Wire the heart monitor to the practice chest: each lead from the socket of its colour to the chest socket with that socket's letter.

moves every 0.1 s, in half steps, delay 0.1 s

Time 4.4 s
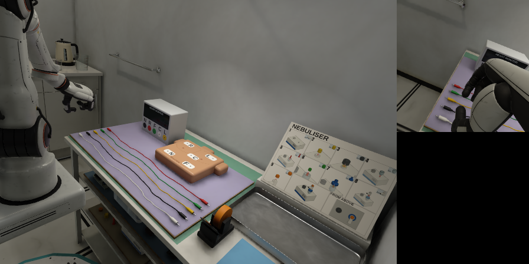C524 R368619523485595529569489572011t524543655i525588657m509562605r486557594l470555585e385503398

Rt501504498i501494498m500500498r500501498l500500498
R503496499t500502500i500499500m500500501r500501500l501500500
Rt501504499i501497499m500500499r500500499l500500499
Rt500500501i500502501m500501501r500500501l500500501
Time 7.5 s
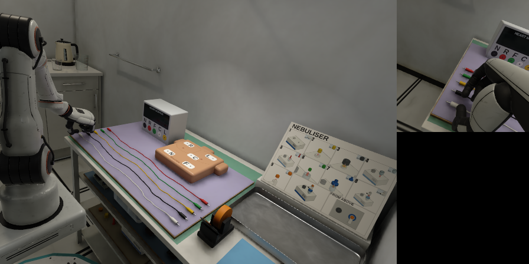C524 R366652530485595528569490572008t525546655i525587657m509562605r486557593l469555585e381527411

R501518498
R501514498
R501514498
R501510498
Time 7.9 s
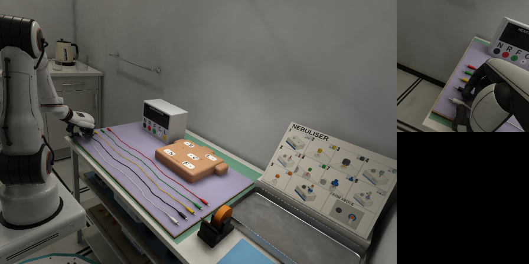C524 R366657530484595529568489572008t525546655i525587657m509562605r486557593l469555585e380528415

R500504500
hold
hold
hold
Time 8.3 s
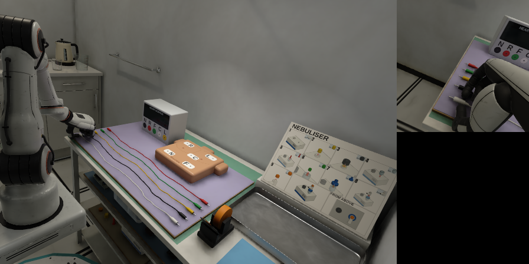C524 R366658530484595529568489572007t525546654i525587657m509562605r486557593l469555585e379529416

R501504498i499500499
R501506498
Ri499501500
hold
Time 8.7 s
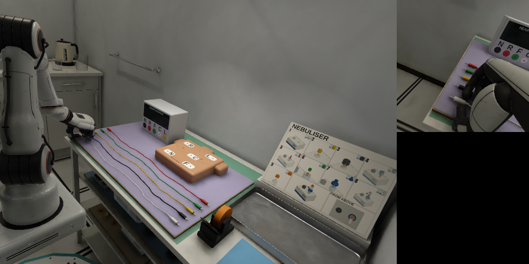C524 R366658530484594529568489572007t525546654i525587656m509562605r486557593l469555585e379529416

hold
Rt499504501i500496501
Rt500504501
Ri501495500
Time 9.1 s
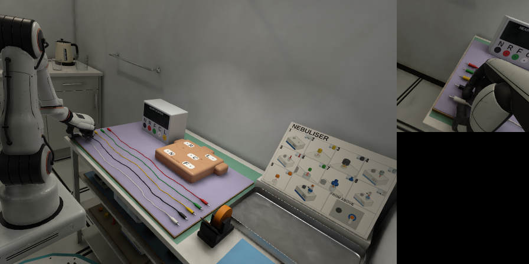C524 R366658530484594529568489572007t525546654i525587656m509562605r486557593l469555585e379529416

Rt500503500i501494500
Rt500503500
Ri500495500
Rt499503500i500495500
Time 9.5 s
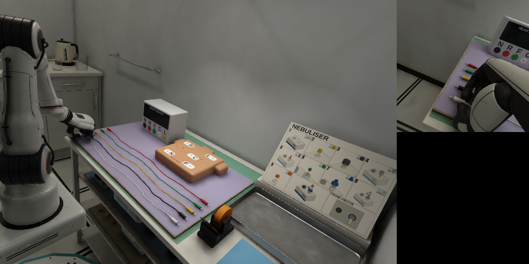C524 R366658530485594529568489572000t525551655i526580657m509562605r486557593l469555585e379529416

Rt500499500i499500500
Rt500501499i500499499m500500499r500500499l501500499
Rt501503498i501497498m500499495r500500496l501501496
hold
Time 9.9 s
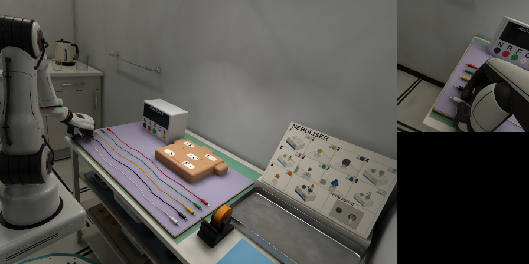C524 R366658530485594529568489572000t524551655i526579656m509562605r486557593l470555584e379529416

Rm500500495r500500496l501501496
Rm500500495r500500496l501501497
Rt500503499r500500496l500501497
Rm500500496r499501496l500501497
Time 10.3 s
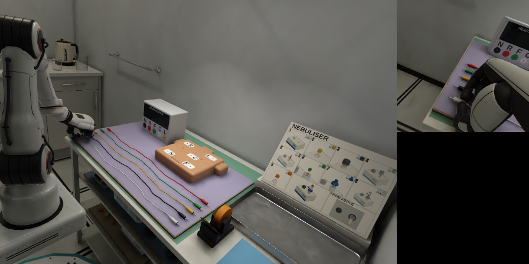C524 R366658530485594529568488572000t525552654i527578656m509561599r486557588l470557579e379529416

Rm500500496r499501496l500501497
R501500498
R501494498m500501497r500502498l500501498
R502484501
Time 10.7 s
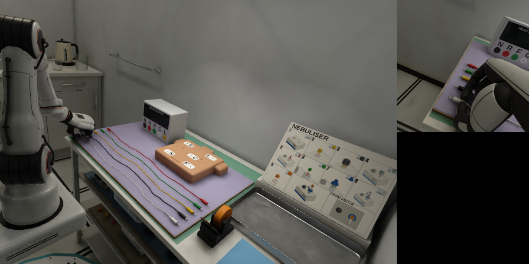C524 R366658530485594529568489572000t525552654i527578656m509561594r486558583l469558576e379529416

R504474500t500502499i500498499
R515468500499506502500i500498500m500500502r500500501l501499501
R528466501499514502500m500500503r500500502l501499502
R540468502499522502500m500500504r500499503
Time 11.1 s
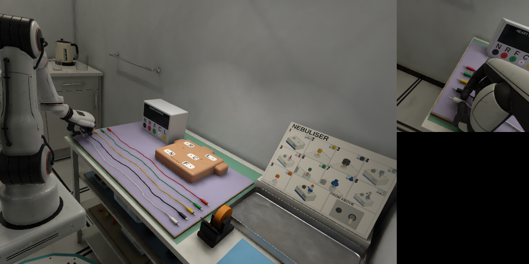C524 R367654530485594529570490571000t525552654i526579656m509562592r486559582l469559575e381528412

R554474501499530502500i500498499l500499502
R562480502499534502500
R565486501499536502500
R566492501499536502500t500503499i500497498l501500500
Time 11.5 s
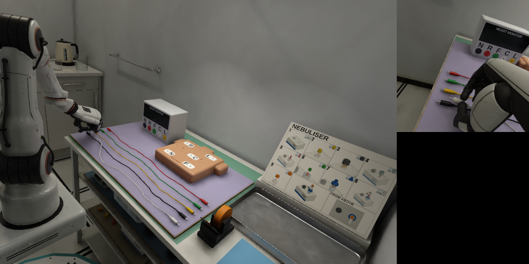C524 R378648531489594531583491555000t525552654i526578657m509562596r486558585l469557577e382527410

R566494503499536502500i501497498m500500499r499501499l501501499
R566496503500536500500i501496498m500501498r499501498l501501498
R566498501500536500500t501504499m500501497r500501497
R568498502500536500500l500500498
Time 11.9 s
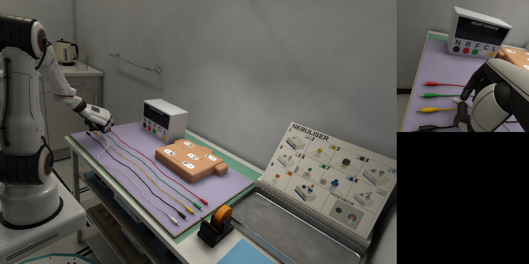C524 R393647531496594533595494531000t524552654i526578657m509562595r486559585l469558577e382528414

R568498504499536502500m500500498r500501498
R566498503499536502500
R566498503500536500500
R566498503500536500500
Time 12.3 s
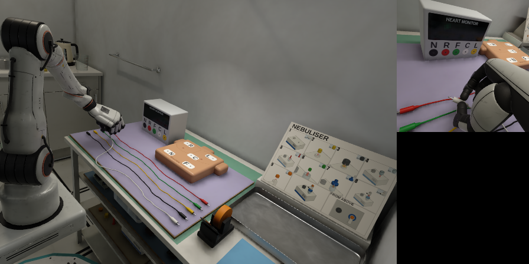C524 R408646532502594533600496504000t525552655i526578657m509563592r486560582l469558575e383530421

R566498503500536500500
R566500503499536502500
R566500503499536502500
R568500504500536500500
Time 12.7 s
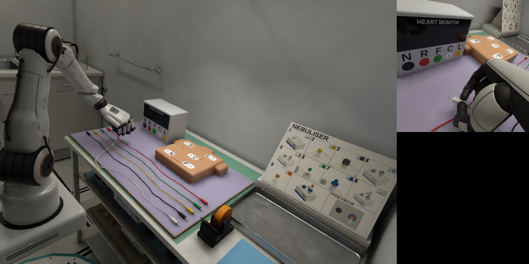C524 R423646533510595531597498477000t525552655i526578657m509563592r486560582l469558575e385532429

R566500503500536500500
R566500503499536502500
R566500503499534502500
R561502504500532500500
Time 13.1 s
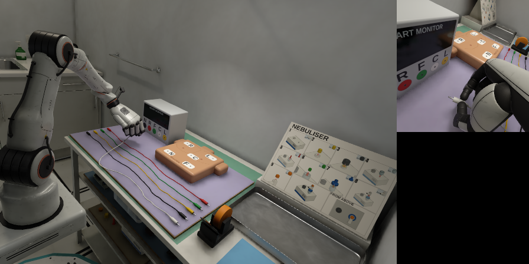C524 R438647534516595527587499451000t525552655i526578657m509563592r486560582l469558575e389537438

R555506503502530501500
R542508502502524501500
R528508501500516500500
R513506499500508500500
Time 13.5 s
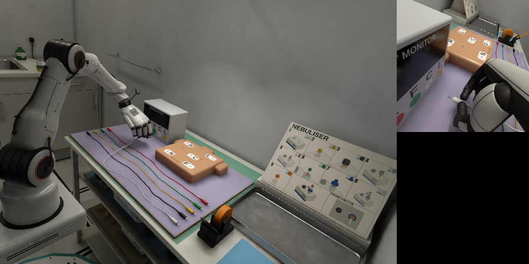C524 R450648535520595523574501433000t525552655i526578657m509563592r486560582l469558575e394542447

hold
R502498496501500498500
Rt500502499i500498499m500500501r500500501l501500501
Rm500500503r500499502l501500502
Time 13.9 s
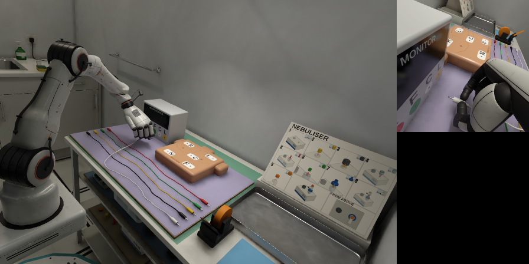C524 R452649535521595522572500430000t525552655i526578657m509563592r486560582l469558575e395544449

Rr500499503
Rm500500503l501499502
R499496497
hold
